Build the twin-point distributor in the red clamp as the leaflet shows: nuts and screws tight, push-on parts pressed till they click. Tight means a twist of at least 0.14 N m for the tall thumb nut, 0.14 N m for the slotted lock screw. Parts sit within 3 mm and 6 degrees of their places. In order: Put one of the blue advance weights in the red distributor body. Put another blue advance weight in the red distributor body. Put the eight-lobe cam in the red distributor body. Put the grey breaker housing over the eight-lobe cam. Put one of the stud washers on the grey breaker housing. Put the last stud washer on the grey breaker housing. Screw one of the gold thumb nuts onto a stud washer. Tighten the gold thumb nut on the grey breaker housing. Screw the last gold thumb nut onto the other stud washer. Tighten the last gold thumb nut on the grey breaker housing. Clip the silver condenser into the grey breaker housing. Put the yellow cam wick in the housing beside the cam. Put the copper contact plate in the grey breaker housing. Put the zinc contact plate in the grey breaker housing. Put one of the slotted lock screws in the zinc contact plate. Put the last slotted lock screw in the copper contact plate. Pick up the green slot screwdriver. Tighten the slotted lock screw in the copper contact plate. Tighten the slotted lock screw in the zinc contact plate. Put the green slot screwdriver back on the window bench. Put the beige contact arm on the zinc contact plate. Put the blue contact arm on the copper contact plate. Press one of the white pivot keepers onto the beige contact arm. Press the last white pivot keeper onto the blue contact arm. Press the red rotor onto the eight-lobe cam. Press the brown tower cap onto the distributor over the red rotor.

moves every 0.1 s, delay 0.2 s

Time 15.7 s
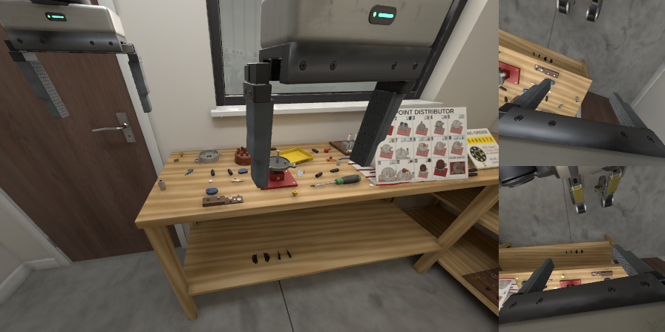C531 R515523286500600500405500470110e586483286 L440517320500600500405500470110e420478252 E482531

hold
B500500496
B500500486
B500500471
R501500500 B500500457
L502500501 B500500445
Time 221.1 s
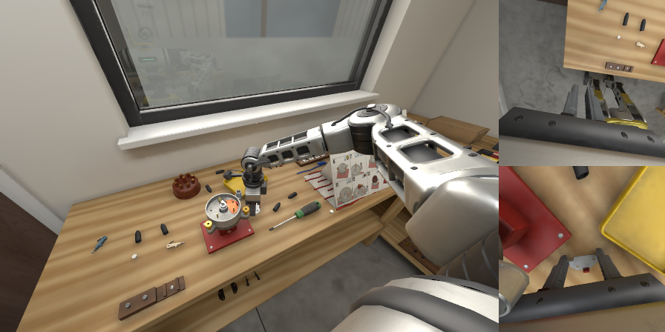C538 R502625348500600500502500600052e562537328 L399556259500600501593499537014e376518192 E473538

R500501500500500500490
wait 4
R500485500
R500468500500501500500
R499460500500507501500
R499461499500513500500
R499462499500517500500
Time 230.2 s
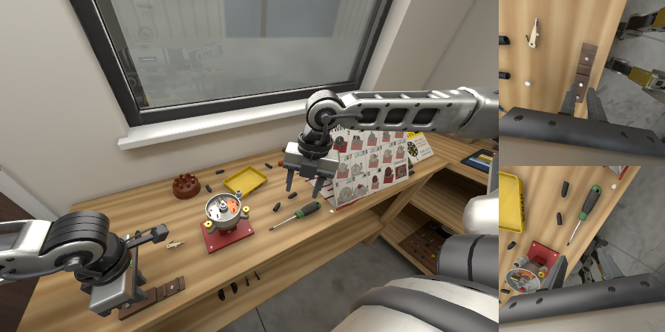C538 R533582326500600500594500465056e602522304 L439611280500600500543500410020e384528243 E473538

L501520500
L501524500
L500521500
L500513500
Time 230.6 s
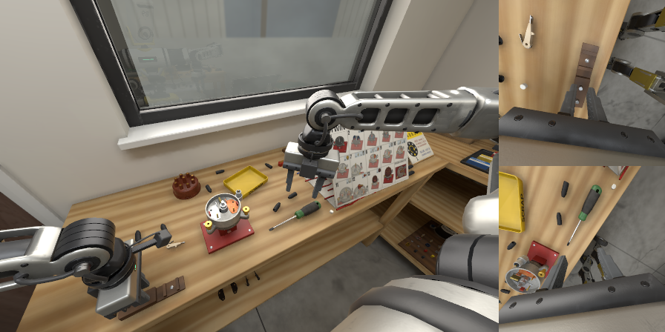C538 R533582326500600500593500464056e602522304 L439616280500600499543499410020e384531244 E473538

hold
hold
L500499500501500500480
hold
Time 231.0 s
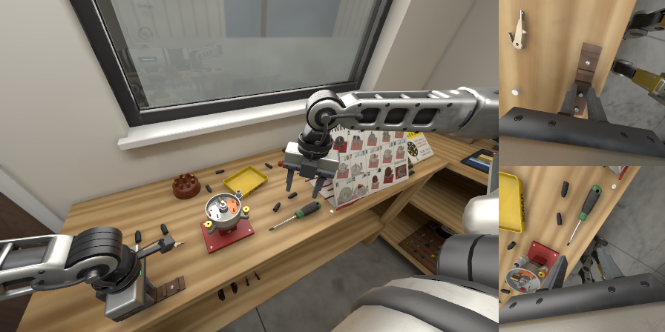C538 R533582326500600500593500464056e602522304 L439621280500600500543500410020e385534245 E473538

L500500500500500500500
hold
hold
hold
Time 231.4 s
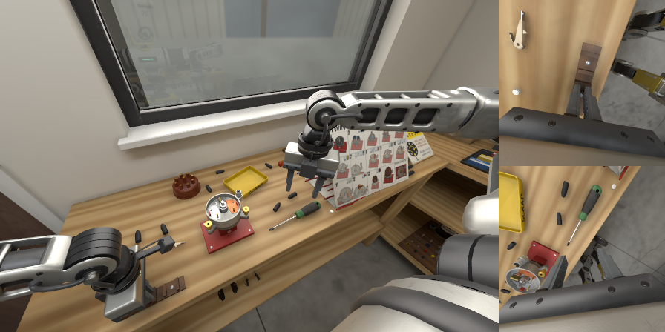C538 R533582326500600500593500464056e602522304 L439621280500600500543500410008e385534245 E473538

L502484503
L506469509
L515463521e511478515
L523465531
L527466537500501500500
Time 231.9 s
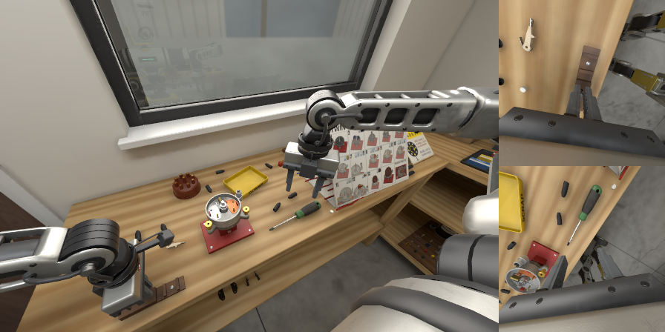C538 R533582326500600500593500464056e602522304 L440615281500600500543500410008e385531245 E473538

L527466538
L527467537500501500500
L527468538
L529472540500501500500
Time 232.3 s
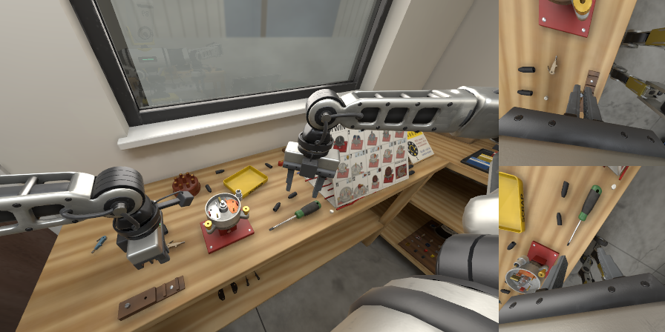C538 R533581326500600500593500464056e602522304 L451600296500600500543500410008e394523256 E473538

L530478541
L529493541501501500500
L527507538
L521517529
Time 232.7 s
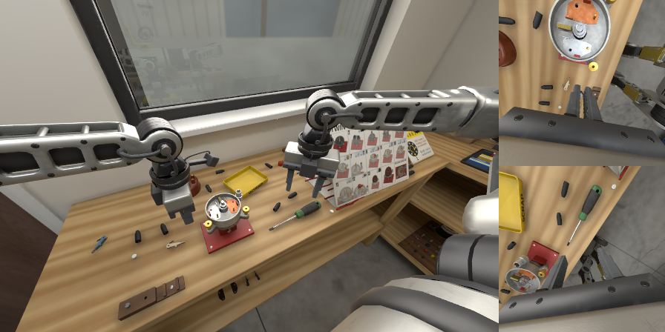C538 R533581326500600500593500464056e602522304 L463588312500600499541499409008e409520267 E473538

L513520519
L505514509
L501506503
hold
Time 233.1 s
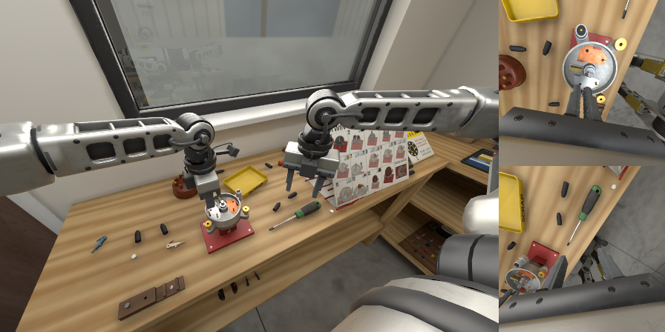C538 R533581326500600500593500465056e602522304 L472593325500600500541500409008e422525275 E473538

hold
L500502499
L500504499499501499500
L500507500
